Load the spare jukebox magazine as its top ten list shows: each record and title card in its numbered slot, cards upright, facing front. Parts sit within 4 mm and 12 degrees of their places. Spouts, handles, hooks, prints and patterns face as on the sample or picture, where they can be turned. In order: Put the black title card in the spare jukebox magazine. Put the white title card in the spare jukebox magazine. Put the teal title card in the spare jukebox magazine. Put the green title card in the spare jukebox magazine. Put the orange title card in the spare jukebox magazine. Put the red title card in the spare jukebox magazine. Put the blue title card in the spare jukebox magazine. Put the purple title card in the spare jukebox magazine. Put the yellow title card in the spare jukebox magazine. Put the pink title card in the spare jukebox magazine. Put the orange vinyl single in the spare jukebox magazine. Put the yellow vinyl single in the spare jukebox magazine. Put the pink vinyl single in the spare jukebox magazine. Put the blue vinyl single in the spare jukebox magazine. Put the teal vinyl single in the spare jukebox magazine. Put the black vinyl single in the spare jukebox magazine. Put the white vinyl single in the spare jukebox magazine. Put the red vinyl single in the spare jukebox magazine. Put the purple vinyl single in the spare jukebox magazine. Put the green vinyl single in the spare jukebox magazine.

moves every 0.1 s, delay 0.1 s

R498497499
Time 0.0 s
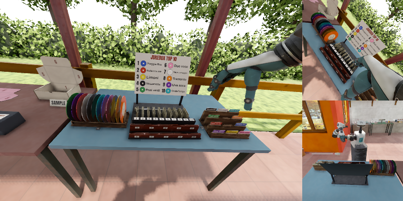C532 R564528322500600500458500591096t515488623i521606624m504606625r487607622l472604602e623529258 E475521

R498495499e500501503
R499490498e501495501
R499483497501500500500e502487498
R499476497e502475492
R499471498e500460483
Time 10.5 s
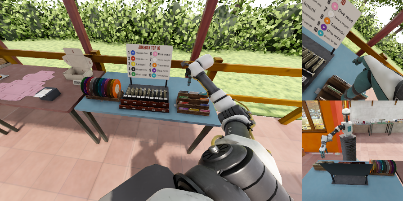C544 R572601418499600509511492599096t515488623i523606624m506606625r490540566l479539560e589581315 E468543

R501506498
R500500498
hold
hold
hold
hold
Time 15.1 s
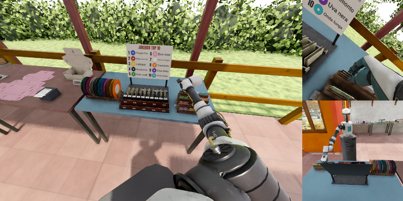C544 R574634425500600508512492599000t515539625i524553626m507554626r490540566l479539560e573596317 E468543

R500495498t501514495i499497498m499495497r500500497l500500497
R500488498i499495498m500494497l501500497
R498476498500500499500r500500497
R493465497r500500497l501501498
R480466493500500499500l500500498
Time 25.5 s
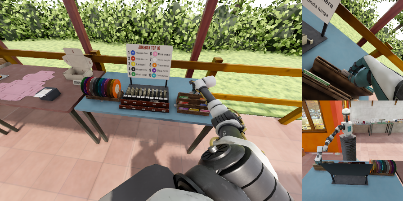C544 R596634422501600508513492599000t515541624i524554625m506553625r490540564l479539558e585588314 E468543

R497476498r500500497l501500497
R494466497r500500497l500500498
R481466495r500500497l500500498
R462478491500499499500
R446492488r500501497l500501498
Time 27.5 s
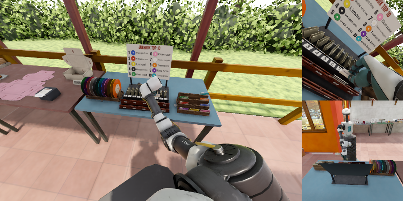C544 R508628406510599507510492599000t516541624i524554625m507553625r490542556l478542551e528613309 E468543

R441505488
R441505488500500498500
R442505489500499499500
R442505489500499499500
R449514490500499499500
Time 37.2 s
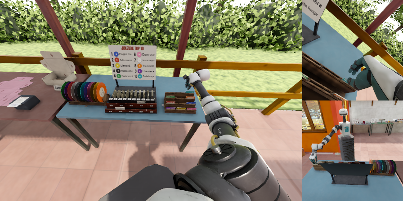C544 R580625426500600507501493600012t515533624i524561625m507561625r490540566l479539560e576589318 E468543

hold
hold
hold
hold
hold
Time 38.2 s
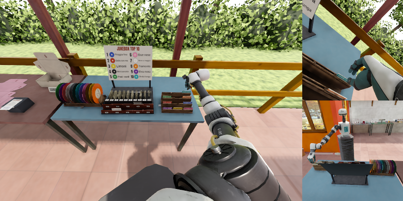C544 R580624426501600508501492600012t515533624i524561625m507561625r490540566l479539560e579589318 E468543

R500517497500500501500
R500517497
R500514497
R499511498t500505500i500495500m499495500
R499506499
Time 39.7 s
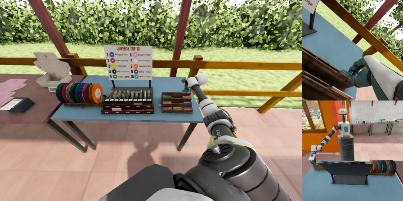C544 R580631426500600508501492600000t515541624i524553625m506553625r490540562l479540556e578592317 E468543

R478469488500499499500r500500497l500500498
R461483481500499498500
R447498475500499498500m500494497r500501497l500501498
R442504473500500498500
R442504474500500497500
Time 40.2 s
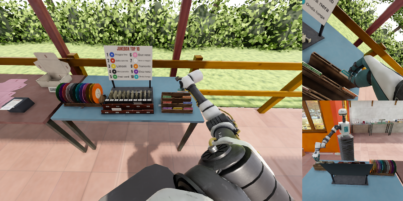C544 R564624418503600508500492600000t515541624i524553625m506553626r490540558l479540553e581593313 E468543

R443505474r500501499l500501499
R443505474500499498500
R444505474500499498500
R443505474500499497500r499501499l500501499
R443505474499499497500
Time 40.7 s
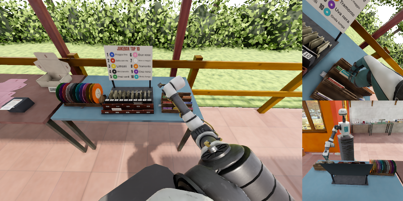C544 R537627406506599509499491600000t515541624i524553625m506553626r490541557l478541552e565609309 E468543

R443506474499499497500
R443506474500499498500
R443508474500499498500
R443508474500499498500
R450516477500499497500
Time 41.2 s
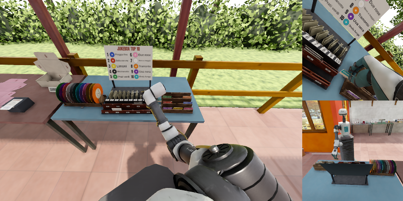C544 R510630394510599508497492600000t515541624i524553625m506553626r490542556l478542551e536620301 E468543

R462529482
R477536488
R490532494
R498520498
hold
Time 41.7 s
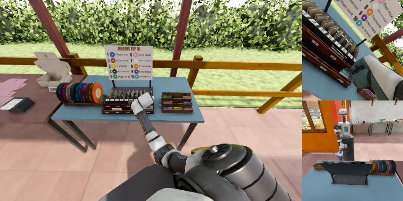C544 R497644388513599508496492600000t515541624i524553625m506553626r490542556l478542551e521623290 E468543

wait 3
R499498499
hold
hold
R500500499502500498500
R500501499503500497500
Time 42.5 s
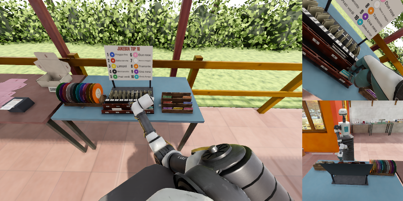C544 R497645388513599509496492600000t515541624i524553625m506553626r490542556l478542551e521624289 E468543

R500504499
R499504500
R498505500501500501500
R498504499501500504500
R501505498500500508500
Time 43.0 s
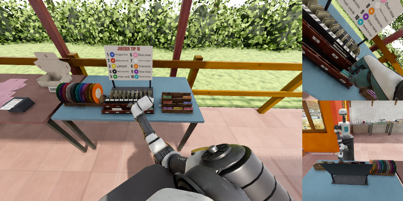C544 R497648389514598511496489599000t515541624i524553625m506553626r490542556l478542551e521624288 E468543

R504506499500500512500
R504504499500500509500
hold
R500498499500500501500
hold
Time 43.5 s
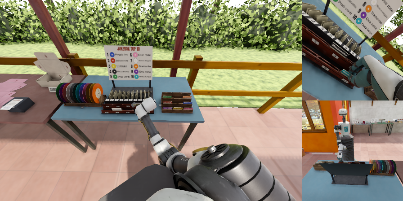C544 R497650389502599511498489599000t515541624i524553625m506553626r490542556l478542551e526625287 E468543

hold
hold
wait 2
R500499499
hold
hold
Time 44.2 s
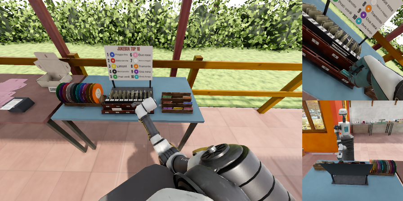C544 R497650389502599511498489599000t515541624i524553625m506553626r490542556l478542551e526625287 E468543

R500500499t500505498i499498499m500497498
Rt500499500i500500501m500499500
Rt500498500i500502500m500502500
Rt500496500i500504500m500504500
Rt500494500i500508500m500508500r500499502l500499501
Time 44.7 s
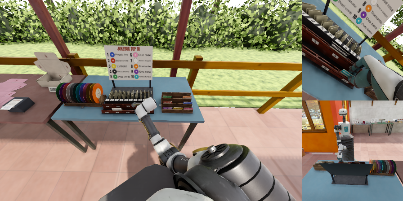C544 R497651389502599511498489599001t515539624i524554626m507555626r490542556l478542551e527625287 E468543

Ri500506500m500506500r501497503l501498505
Ri500503500r500499506l500499503
Rr500500504l501499505
Rr500499503l501499504
Rm500499500r500500502
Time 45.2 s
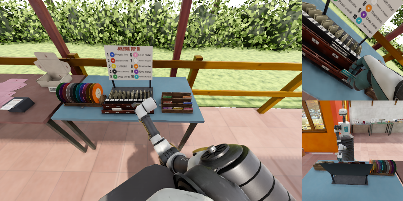C544 R498651389502599511498489599013t515533624i524561626m507561626r490540562l478540556e527625287 E468543

Rr500500502l500500502
Rr500500502l500500502
Rr500500502
hold
Rr500501501
R499493499
R499486498
R499477499
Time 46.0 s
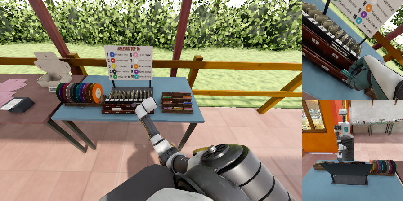C544 R497651389502599511498489599013t515533624i524561626m507560626r490540566l479539560e527625287 E468543

R500473499
R503471501
R508471504
R519474511
R532478520499501500500
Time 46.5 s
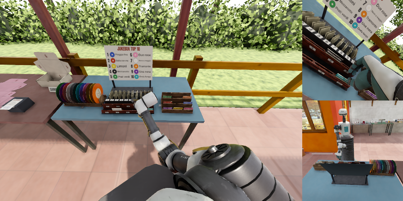C544 R499639389502599511498489599013t515533624i524561626m507560626r490540566l479539560e526624291 E468543

R543483527
R548487530499501501500
R549492529499501501500
R548494529499501501500
R546494529499501501500
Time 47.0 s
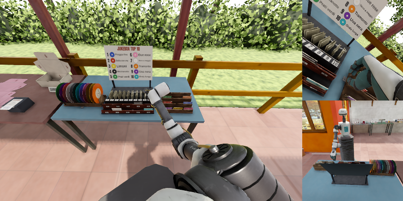C544 R518632402501600509499491600013t515533624i524561626m507560626r490540566l479539560e545618304 E468543

R546494529499502501500
R537498523
R524505514
R510507505500500500500
R503504500
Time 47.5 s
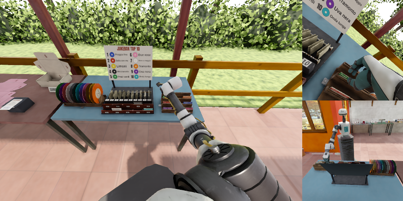C544 R536632414500600507501493600013t515533624i524561626m507560626r490540566l479539560e558609312 E468543

hold
hold
hold
R499504499
R499510499
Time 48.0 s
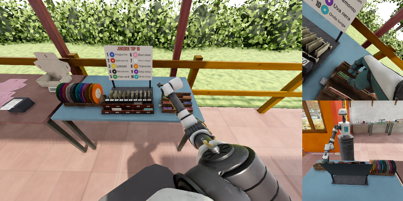C544 R537634415500600507501493600013t515533624i524561626m507560626r490540566l479539560e559609312 E468543

R499513499
R500511499t500504500i500494500m500494500
R500507498
R500503498t500504500i500493499m500494499
Rt500504500i500493499m500495499
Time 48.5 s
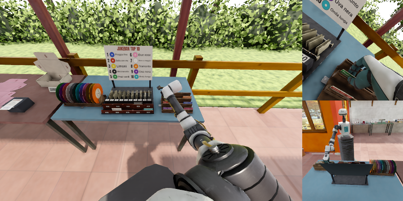C544 R537640415500600507501493600004t515536624i524556626m507555626r490540566l479539560e558610310 E468543

Rt500504500i500495500m500496500
Rt500500499i500499500m499500500
Rt501505498i499499499m499499499r500500499l500500499
Rt501509497i498497498m499497498r500500497l500500497
R499495499t501511497i498496498m500495498l501500497
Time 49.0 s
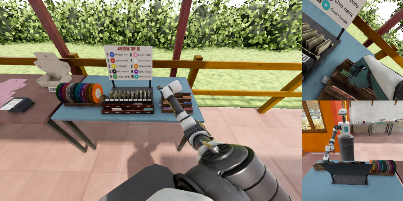C544 R537640415500600507501493600000t515538624i524552625m506553625r490540565l479539559e558610310 E468543

R499488499i499495498r500500497
R498477498m500495497r500500497l501501498
R496466497i499494498l500500498
R484468493500499498500r500500497l500500498
R466481487500499496500l500500498
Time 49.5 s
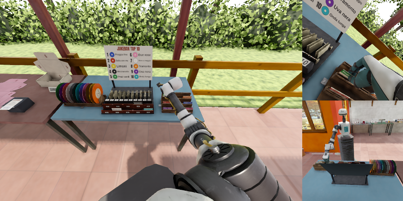C544 R536631414500600508501492600000t515539624i524552625m506552625r490540561l479540555e558609312 E468543

R450497481500499495500r500501497l500501498
R443502479500499495500
R444503478500498495500i499495498r500501498l500501498
R445503478501498495500
R449508479501499495500
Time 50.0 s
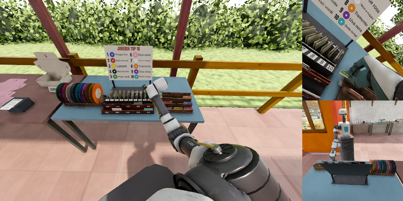C544 R513630406508599508498492600000t515539624i524552625m506552625r490541557l478541552e538615309 E468543

R454516482500499496500r499501499l500501499
R466521487500499497500
R482521493
R495515497
R500507499
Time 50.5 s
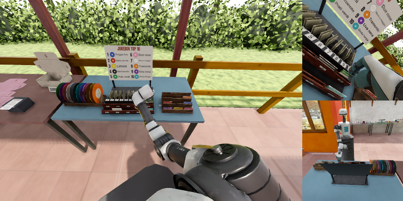C544 R497638400513599509496492600000t515539624i524552625m506552625r490542556l478542551e520618301 E468543

hold
hold
hold
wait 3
R501499499500502500500
R500500499500503499500
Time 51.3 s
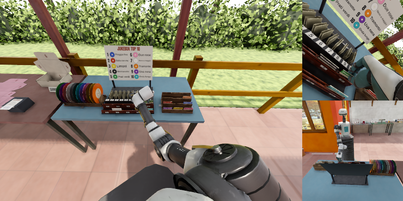C544 R497640400513599509496492600000t515539624i524552625m506552625r490542556l478542551e520618300 E468543

R499503500
R498504500
R498504500500500502500
R498503499500500504500
R501505499500500508500
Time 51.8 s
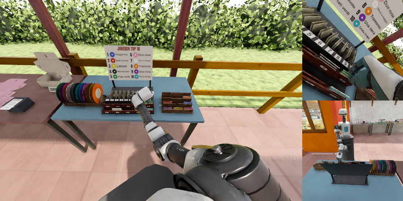C544 R497642400513599508499492600000t515539624i524552625m506552625r490542556l478542551e519618300 E468543

R504507498500500511500
R505505498500500509500
hold
hold
hold
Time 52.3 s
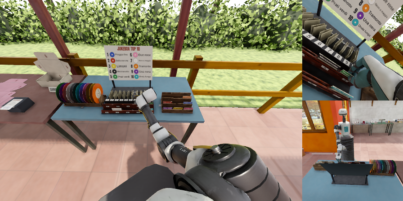C544 R498645400501600508500492600000t515539624i524552625m506552625r490542556l478542551e525620299 E468543

hold
R499498499
hold
hold
Rt500505498i499497499m500498499
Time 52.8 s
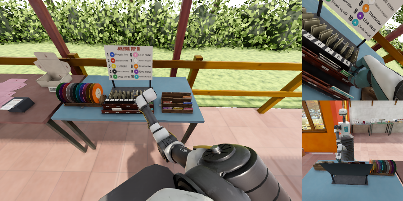C544 R497645400501600508500492600000t515539624i524552625m506552625r490542556l478542551e525619299 E468543

R500499499t500501500i500500501m500499500
Rt500498500i500502500m500502500
Rt500496500i501506501m500504500
Rt500494500i499505499m500507500r500499502l500499501
Rt500494500i501510499r501497503l501498505
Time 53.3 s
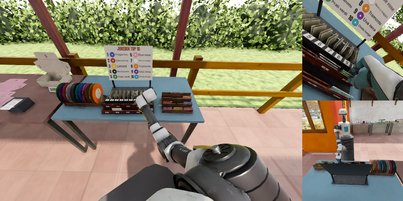C544 R497645400501600508500492600003t515536624i524553627m506555625r490542556l478542551e525619300 E468543

Rt500498500i500507498r500499506l500499503
Ri500504499r500500504l501498503
R500494499r500499503l501498503
R500486499r500500502
R504478500r500500502l500500502
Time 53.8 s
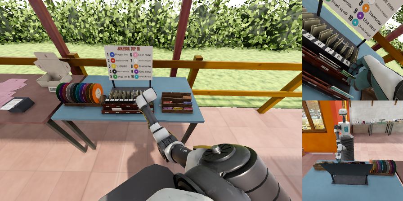C544 R498644400501600508500492600013t515533624i524561625m506560625r490539563l479539557e525619300 E468543

R511475500r500500502l500500502
R525479502r500500502
R542486506l500500501
R554493508500501500500
R558494509
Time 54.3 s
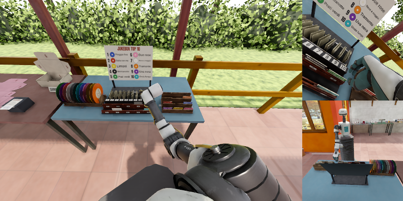C544 R509636402501600508500492600013t515533624i524561625m506560625r490540565l478539559e533618303 E468543

R558494508
R557493508r500500501
R557493508
R557493508
R558494508
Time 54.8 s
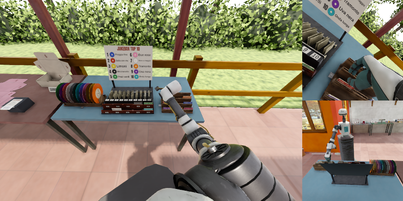C544 R537634407501600508501492600013t515533624i524561625m506560625r490540566l478539559e561613306 E468543

R557494508
R558494508
R557493508500500501500
R557494508
R555494508
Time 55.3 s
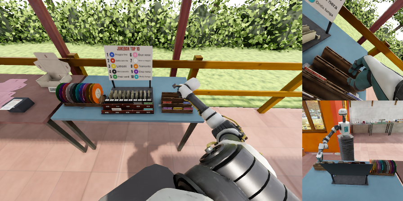C544 R564632411500600507500493600013t515533624i524561625m506560625r490540566l478539559e586596306 E468543

R545498506
R528504503
R513508500
R503505499
hold
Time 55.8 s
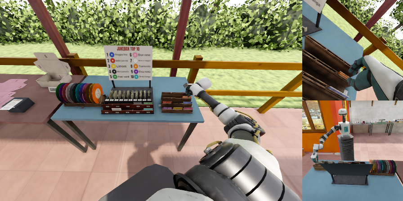C544 R580634414500600507501493600013t515533624i524561625m506560625r490540566l478539559e594586306 E468543

hold
R499498499
R499499499500501500500
R499504500
R499509500
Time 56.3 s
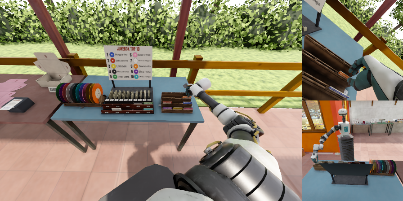C544 R580634414500600507501493600013t515533624i524561625m506560625r490540566l478539559e594587306 E468543

R499512500
R499511499500500499500t500504500i500496500m500495500
R499507499
R499503499t500504500i500496500m500495500
Rt500504500i500496500m500495500
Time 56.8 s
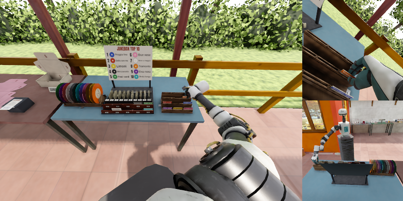C544 R580639414500600507501493600006t515536624i524558625m507556625r490540566l478539559e591591306 E468543

Rt500504500i500496500m500495500
Rt500504500i500496500
Rt500499500i500496500m500500499
Rt501504499i499500500m499497499r500500499
R500495498t501508497i499499499m499495498r500501498l501501498
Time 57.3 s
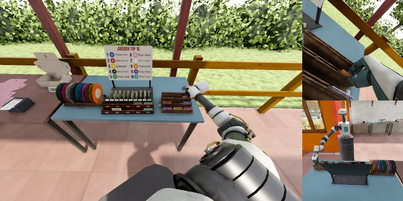C544 R580640414500600507501493600000t515538625i524553626m507553626r490540566l478539559e590592306 E468543

R500488498t501513495i499497498m499494497r500500497
R496476498t501511496r500500497l501501497
R489465497i499496498m500493496r500500497
R475467494m500493497r500500497l500500498
R457481490500499499500r500500497l500500498
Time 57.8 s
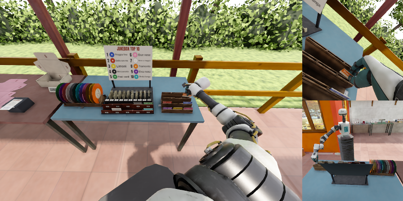C544 R578631414501600507502493600000t515540624i523553625m506552625r490540562l479540556e593587306 E468543

R443496488500499498500r500500497l500500498
R437502488500499497500
R436502488t500510497m499494497r500501497l500501498
R437502487500499498500
R438502487500499498500
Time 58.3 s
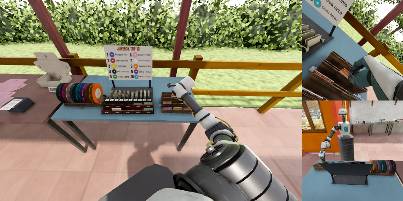C544 R551629408504600508500492600000t515540624i523553625m506552626r490541558l479540553e580601307 E468543

R438502487500499497500r499501499l500501499
R437502487
R437502487500500498500
R438502487500499498500r500501499l500500499
R438502486500499497500
